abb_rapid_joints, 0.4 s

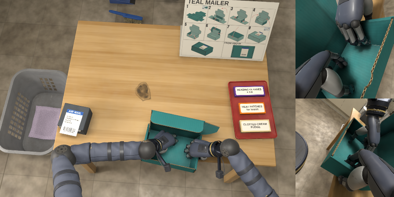R joints 18 47 -30 116 75 -73 -41, 404 -170 766, 0 0 -100, 18 98 0, 17, tips 15 32 123, 21 64 125, 4 65 125, -12 65 121, -28 62 109. L joints 59 25 -88 109 34 -61 46, 444 -46 757, 0 0 -100, -70 71 0, 55, tips 16 -12 125, 24 -82 125, 6 -83 125, -10 -40 66, -22 -39 60. Torso joints 627. Base. Camera 95 11 2124, 39 3 -92, 5 -100 -1
T_ROB_R: MoveAbsJ [17.6,47.2,-30.3,115.5,74.6,-72.9,-41.3], vmax, fine, tool0;
T_ROB_R: g_MoveTo 17.4;
T_ROB_R: Set_thumb [15.4,32.3,123.4];
T_ROB_R: Set_index [21.0,64.2,125.3];
T_ROB_R: Set_middle [4.3,65.2,125.0];
T_ROB_R: Set_ring [-12.0,65.3,120.8];
T_ROB_R: Set_little [-27.8,62.3,109.3];
T_ROB_L: MoveAbsJ [58.8,24.9,-88.0,109.3,33.9,-60.7,46.0], vmax, fine, tool0;
T_ROB_L: g_MoveTo 55.1;
T_ROB_L: Set_thumb [15.5,-12.3,124.6];
T_ROB_L: Set_index [23.8,-82.1,125.3];
T_ROB_L: Set_middle [6.2,-82.7,125.3];
T_ROB_L: Set_ring [-10.3,-39.8,65.8];
T_ROB_L: Set_little [-21.6,-38.9,59.7];
Set_torso [626.8];
Set_base [0.0,0.0,0.0];

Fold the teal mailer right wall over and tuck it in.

T_ROB_R: MoveAbsJ [17.9,47.1,-30.3,115.5,74.6,-73.2,-41.2], vmax, fine, tool0;
T_ROB_R: g_MoveTo 0.0;
T_ROB_R: Set_thumb [18.2,56.7,113.8];
T_ROB_R: Set_index [20.0,47.2,119.3];
T_ROB_R: Set_middle [4.1,56.4,122.3];
T_ROB_R: Set_ring [-12.1,64.0,120.3];
T_ROB_R: Set_little [-27.8,60.8,109.3];
T_ROB_L: MoveAbsJ [57.2,25.3,-88.5,108.7,31.5,-59.2,46.7], vmax, fine, tool0;
T_ROB_L: g_MoveTo 40.5;
T_ROB_L: Set_thumb [18.6,-17.7,125.1];
T_ROB_L: Set_index [23.7,-82.4,125.3];
T_ROB_L: Set_middle [6.2,-83.0,126.1];
T_ROB_L: Set_ring [-10.4,-39.8,65.8];
T_ROB_L: Set_little [-21.3,-38.9,59.8];
